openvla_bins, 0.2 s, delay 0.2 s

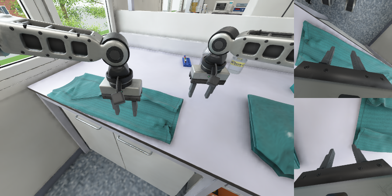R 211 -15 471, 1 68 73, -99 -7 8, 55. L -72 47 400, 0 75 66, -99 -7 8, 51. Base. Head 6 41. Camera 397, 0 -75 -66

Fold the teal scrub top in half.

127 127 129 128 128 128 127 127 128 128 128 128 128 118 128 128 127 128 128
